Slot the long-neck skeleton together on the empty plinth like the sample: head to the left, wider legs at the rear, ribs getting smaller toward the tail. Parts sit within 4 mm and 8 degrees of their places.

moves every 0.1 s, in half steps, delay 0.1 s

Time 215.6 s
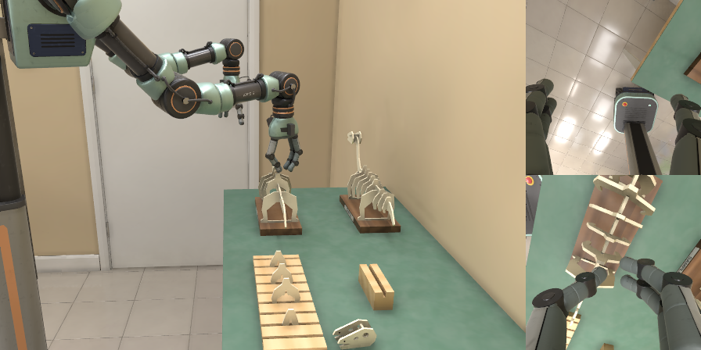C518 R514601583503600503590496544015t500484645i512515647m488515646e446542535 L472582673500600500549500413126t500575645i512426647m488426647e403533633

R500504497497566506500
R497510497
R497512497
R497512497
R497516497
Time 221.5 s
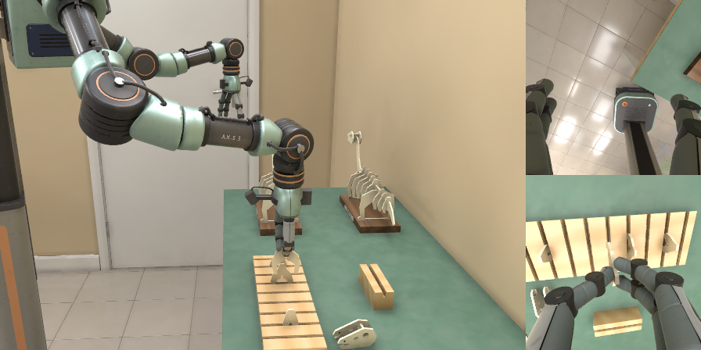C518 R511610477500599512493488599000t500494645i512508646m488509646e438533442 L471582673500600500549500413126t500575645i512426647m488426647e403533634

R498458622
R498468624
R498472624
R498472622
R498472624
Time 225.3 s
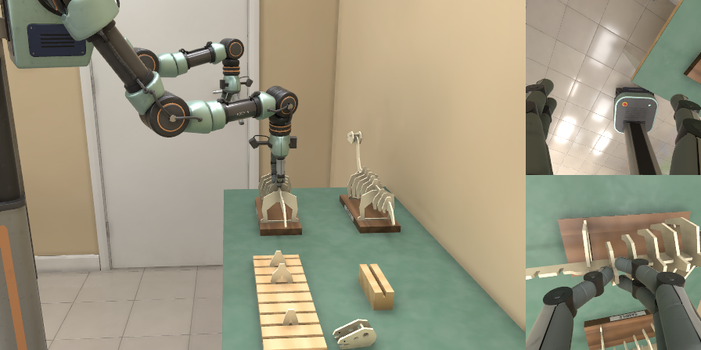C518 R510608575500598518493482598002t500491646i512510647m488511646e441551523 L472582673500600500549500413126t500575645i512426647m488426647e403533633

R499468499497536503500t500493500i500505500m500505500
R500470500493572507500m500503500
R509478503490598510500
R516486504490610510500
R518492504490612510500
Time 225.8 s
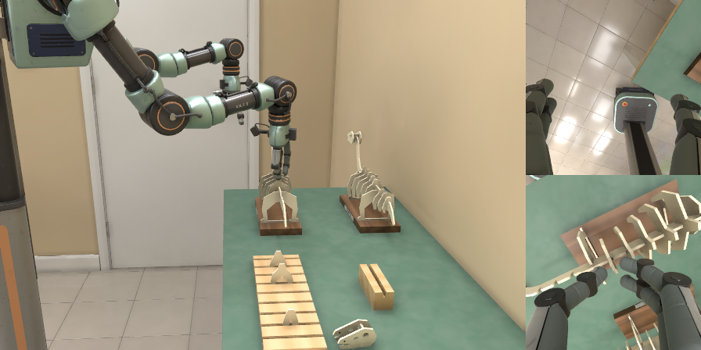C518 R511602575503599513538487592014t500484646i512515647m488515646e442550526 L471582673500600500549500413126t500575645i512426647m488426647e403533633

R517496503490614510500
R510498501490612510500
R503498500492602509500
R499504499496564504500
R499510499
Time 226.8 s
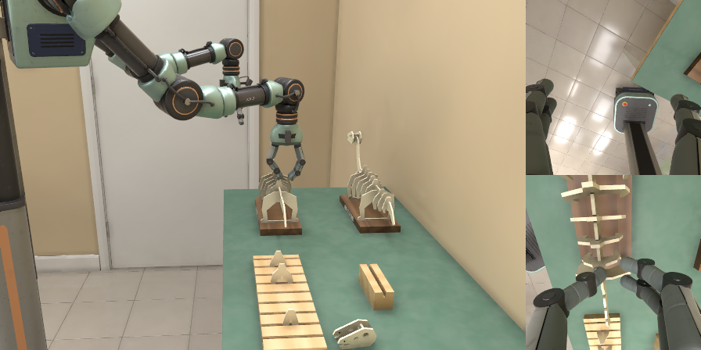C518 R515605576500600500600500507014t500484646i512515647m488515646e448543531 L471582673500600500549500413126t500575645i512426647m488426647e403533633

hold
R497502497
hold
R497500497t500498501
R497486497
R497472494500498500500t500498501
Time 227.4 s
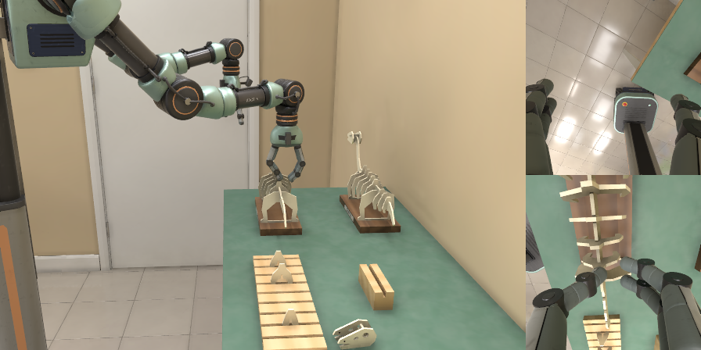C518 R515605576500600500600500507014t500484645i512515647m488515646e448543531 L471582673500600500549500413126t500575645i512426647m488426647e403533633

R497468475500488497500
R494474446500474497500t500501500
R491490415500458497500t500501500
R491504393501448496500
R490516381501442496500
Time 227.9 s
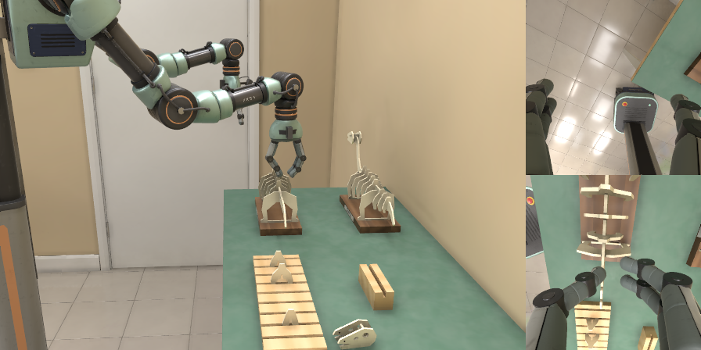C518 R514600566502600500597498525015t500483646i512516647m488515646e445549524 L471582674500600500549500413126t500575645i512426647m488426647e403533633

R490518376501440496500
R490518378503440497500
R489520377503438497500
R490522381503440497500
R490524381503442497500
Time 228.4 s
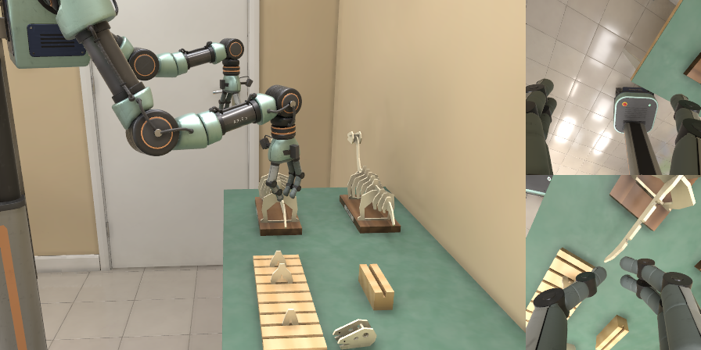C518 R513605533504600505569494572015t500484646i512516647m488515646e439557494 L471582673500600500549500413126t500575645i512426647m488426647e403533633

R490526381503442497500
R489528380504440499500
R490526384504442499500
R490526387504444499500
R491532404503452500500
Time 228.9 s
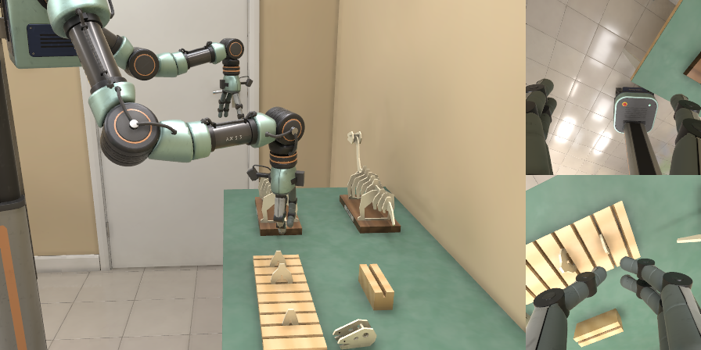C518 R511612502503599510521490597015t500484646i512516647m488515646e437549462 L471582673500600500549500413126t500575645i512426647m488426647e403533633

R494538427503462500500
R494546458500476500500
R494548483500490500500
R497542497
R500530500
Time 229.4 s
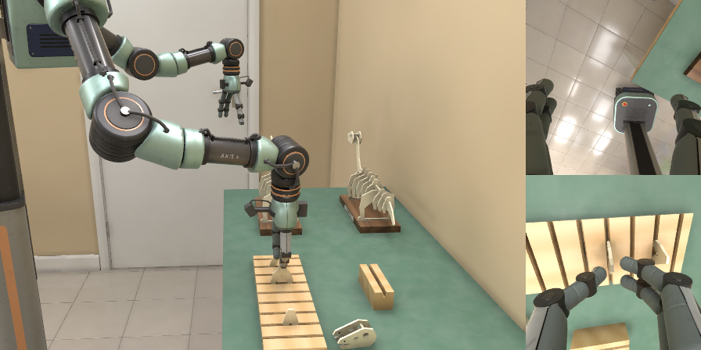C518 R510624485499599513493487599015t500484646i512516647m488515646e437545455 L472582673500600500549500413126t500575645i512426647m488426647e403533634

R499514501
hold
hold
R494496500t500505500i500495500m500496500 L501498482503524494500t500496500i500504500m500504500
R493496501499500499500t500506500 L505496463507550487500t500488500i500512500m500512500
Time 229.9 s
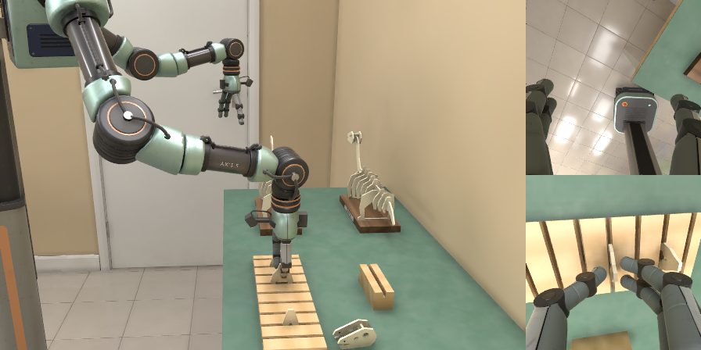C518 R510628485499599512493488599015t500484646i512516647m488515646e437547457 L472582673500600500549500413126t500575645i512426647m488426647e403533633

Rt500506500i500495500m500495500 L508496452507564482500t500488500i500512500m500512500
Rt500506500i500494500m500495500 L509496450504566482500t500490500i500511500m500511500
Rt500506500i500495500m500495500 L509496450503568483500t500493500i500511500m500511500
Rt500502500i500494500m500495500 L509496453501566482500t500494500i500511500m500511500
Rt500505497i500496498m500497498 L511498455498566482500t500495500i500511500m500511500
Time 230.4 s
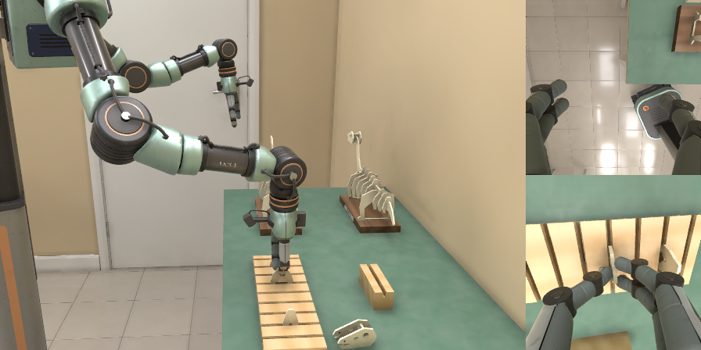C518 R509628485500599512493488599001t500491646i512509647m488510647e436547457 L475582661515599501496502400101t500560646i512442647m488442647e398543625

R499496501t500513493i500490495m500491496 L511498455496566482500t500494500i500511500m500511500
R499482501t500521488i500485492m500487493 L511496455493566482500t500493500i500511500m500511500
R497464503t500521488i500484492m500485493 L509498453491566483500t500492500i500511500m500511500
R494448517i500484492 L511498455490568485500t500491500i500512500m500512500
R489438537500498500500m500485493 L511496455487568485500t500491500i500512500m500512500
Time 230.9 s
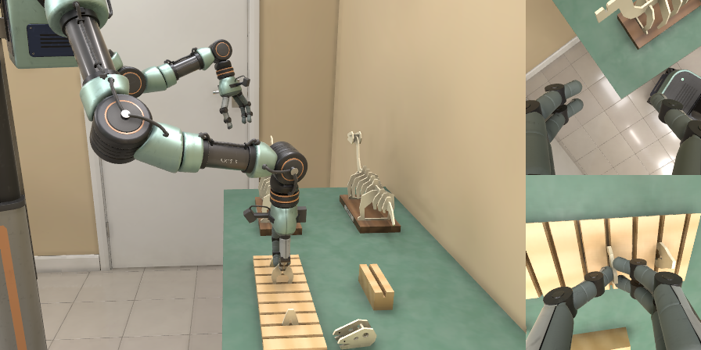C518 R510624485500599512493488599000t500493645i512508647m488508646e436546455 L479581649527595484440504420075t500551646i512459647m488459647e395546622

R486434565 L512496456484566487500t500491500i500512500m500512500
R482436589500496500500 L511498457484564490500t500491500i500513500m500513500
R480444606500496500500 L512496459484562490500t500489500i500507500m500507500
R480454612500496500500 L511496466486554492500t500488500i500506500m500506500
R478460613500496500500 L504496479491532497500t500487500i500504500m500504500
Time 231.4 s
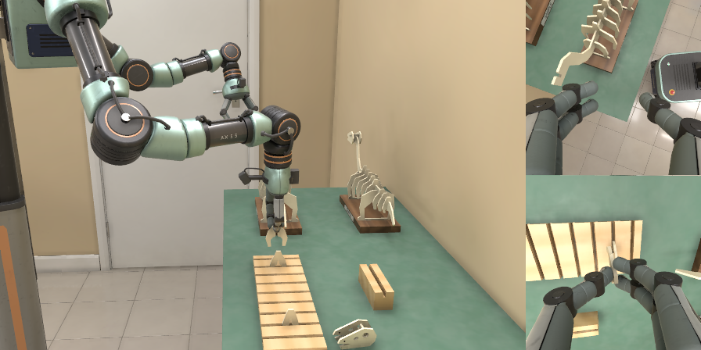C518 R506609504500599512490488599000t500493645i512508647m488508646e436549459 L483581636519588457405505468043t500537646i512476647m488476647e401539625

R477462615500496500500 Lt500494499i500502499m500502499
R477462615500496500500 Lt500494498i500506498m500506498
R477462612500496500500 L496498501t500495500i500501500m500501500
R480464606500496500500 Lt500494498i500504499m500504499
R482468595500496500500 Lt500487496i500509497m500509497
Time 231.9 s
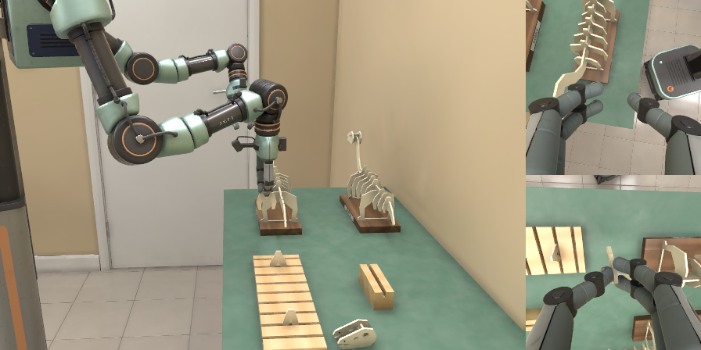C518 R500599534499599511487489598000t500493645i512508647m488508646e433559489 L484581633514586451402505482025t500524645i512482646m488482646e404536626

R485474575 Lt500499500i500499500m500499500
R489482548500498500500
R493492521 Li500494502m500494502
hold
hold
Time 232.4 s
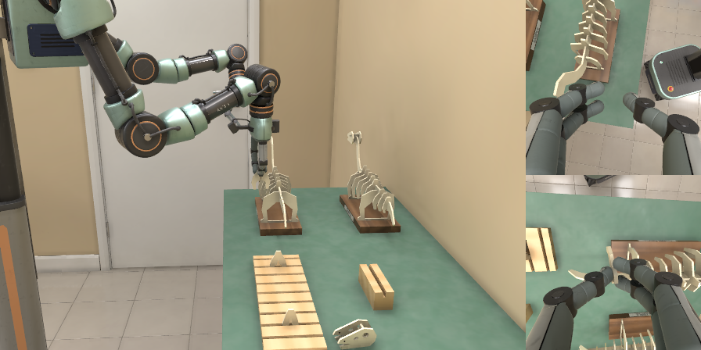C518 R497593552499599511484489598000t500493645i512508647m488508646e431559508 L484581633514586451402505482021t500520645i512481646m488481646e404536626

R499498499
hold
hold
B504502497
B515508491
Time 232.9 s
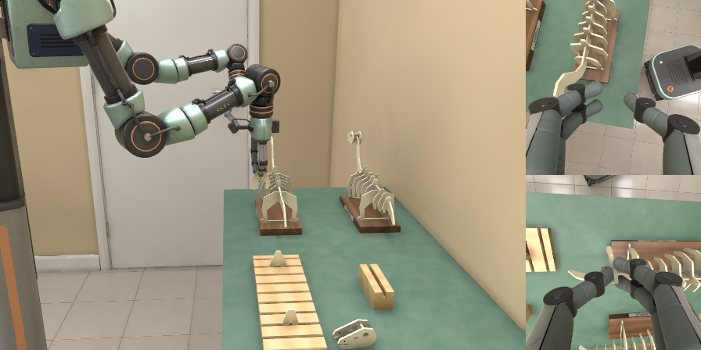C518 R497593552499599511484489598000t500493645i512508647m488508646e431559508 L484581633514586451402505482023t500521645i512480646m488480646e404536626

B529516483
B539521477
B543522476
B536519480
B523512487
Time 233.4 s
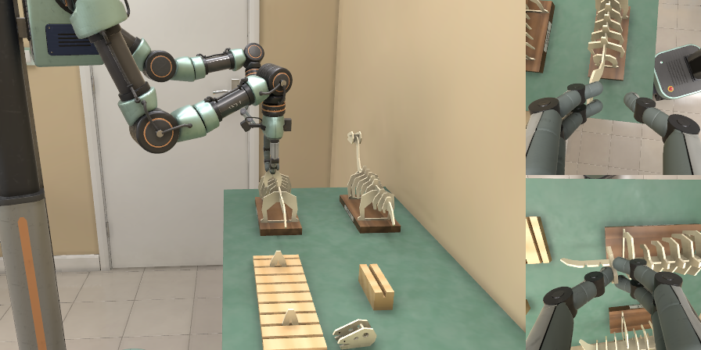C518 R507593558500599511491489599000t500493645i512508647m488508646e439559518 L499581640511586451401505488023t500521645i512480646m488480646e419535637

hold
hold
hold
hold
hold
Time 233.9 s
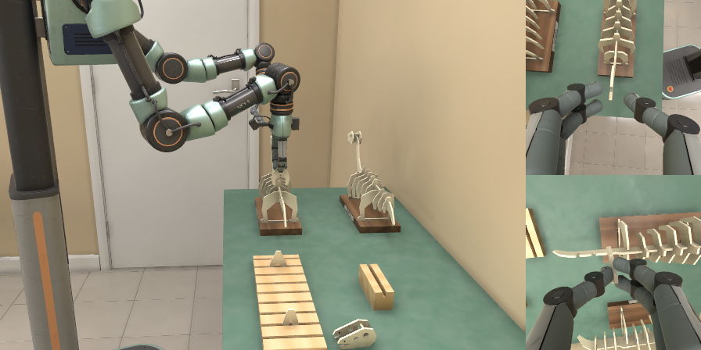C518 R510593558500599512493488599000t500493645i512508647m488508646e441560521 L503580640510586451401506490023t500521645i512480646m488480646e424537641

hold
L503502506499500499500
hold
hold
hold
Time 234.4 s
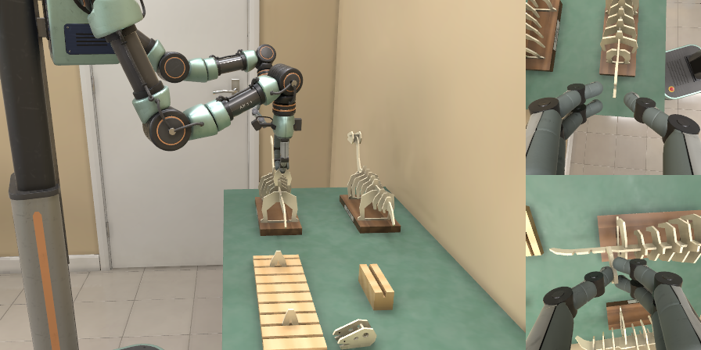C518 R512594560500599511493489599000t500493645i512508647m488508646e442559522 L505581642510586450401506490023t500521645i512480646m488480646e425536641

R500522500 L500494480
R503548503 L505496466
R501552501 L507516465
R499540499501500499500 L503538472
R496522499 L497548483
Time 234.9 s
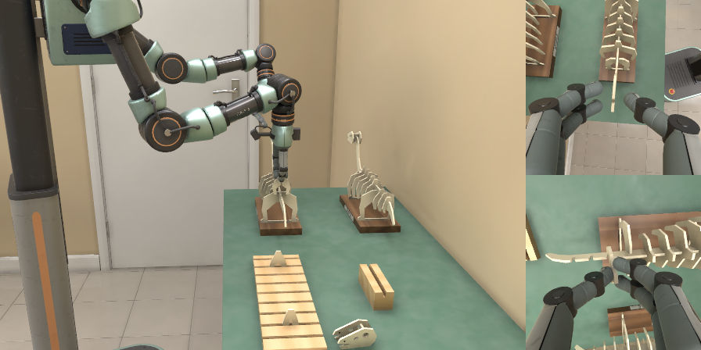C518 R512601560500599511493489599000t500493645i512508647m488508646e440560521 L506581636510586450401506490023t500521645i512480646m488480646e425537638

R496506499 L496544493
L497534500
Rt500519490i500483491m500484492 L499528501
L499514501
hold
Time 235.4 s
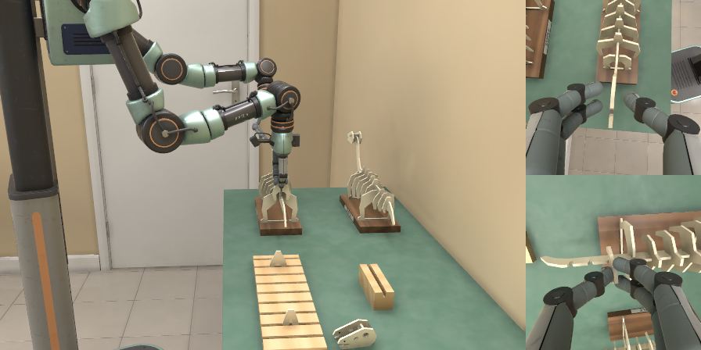C518 R511604560500599512493488599000t500493645i512507646m488508646e439560520 L506593634510586450401506490023t500521645i512480646m488480646e425537637

hold
hold
L496496499503500500500t500496500i500504500m500504500
L499496499
Li500505500m500505500
